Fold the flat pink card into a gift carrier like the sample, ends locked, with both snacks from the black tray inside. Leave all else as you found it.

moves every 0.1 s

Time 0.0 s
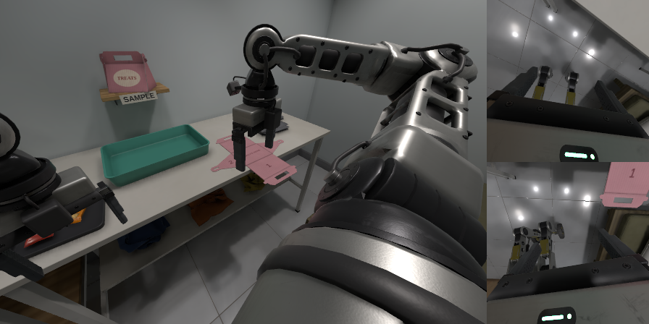C536 R509557334500600500561500579110e580513329 L432572288500600500561500579110e400526224 E448537

hold
E509501
E531504
E563509
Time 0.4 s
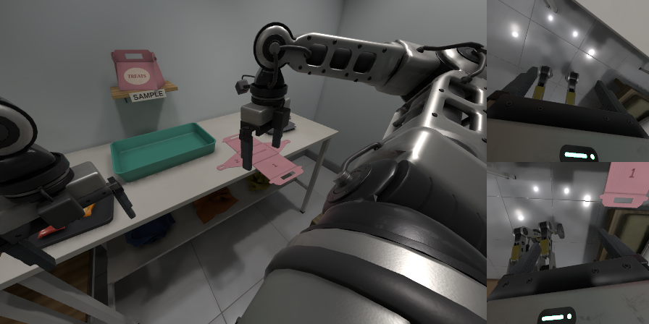C537 R516557333500600500567500575110e586513323 L436571293500600500567500575110e400526231 E452537

E596514
E623518
E640520
E644521
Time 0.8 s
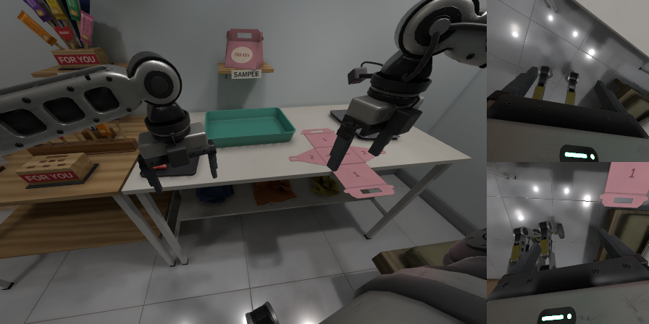C541 R566555313500600500595500531110e622512269 L476570317500600500595500531110e415525281 E482541

E636520
E614517
E583512
hold
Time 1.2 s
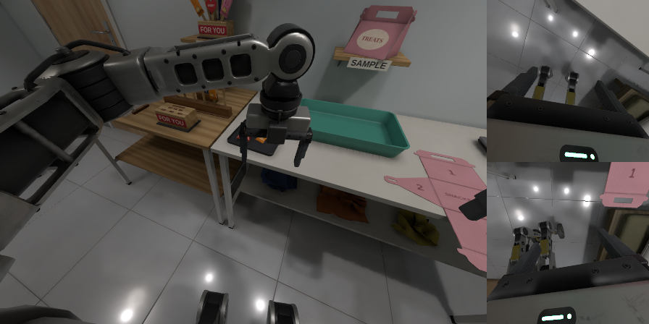C545 R597554274500600500599500484110e627510210 L519568319500600500599500484110e448523316 E509545

hold
hold
hold
hold
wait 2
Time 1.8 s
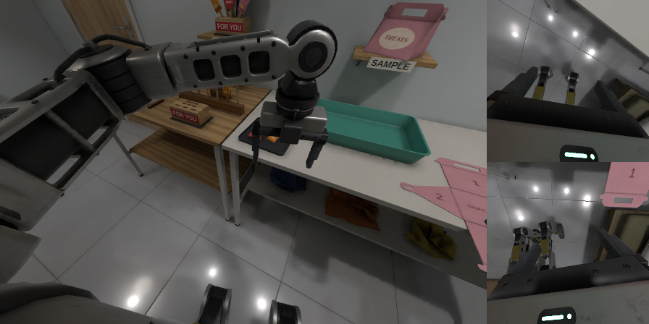C545 R598554270500600500598500480110e626510204 L523568319500600500598500480110e452523318 E511546

B502500500
B510500498
B524500496
B538500494
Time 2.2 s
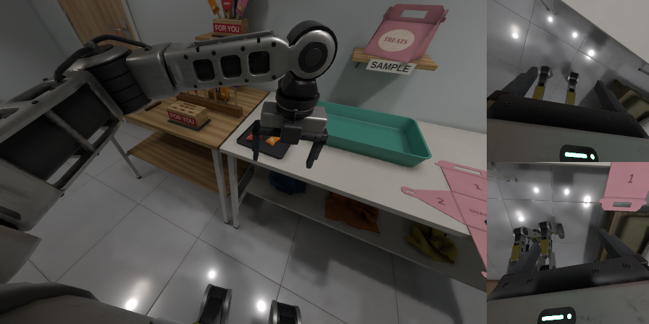C545 R598554270500600500598500480110e625510203 L523568319500600500598500480110e451523317 E511546

B550500492
B557499491
B559499490
B556499491
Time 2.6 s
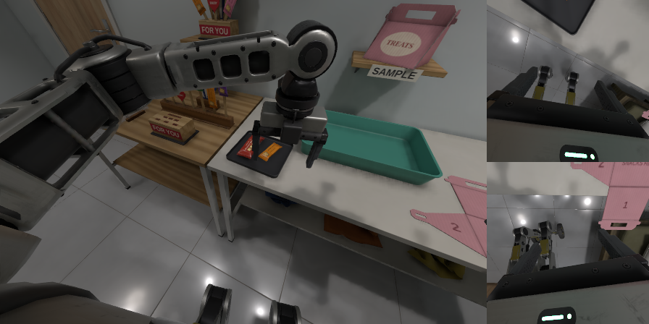C545 R598554270500600500598500480110e625510202 L523568319500600500598500480110e451523315 E511546

B550500492
B540500493
B527500495
B512500498
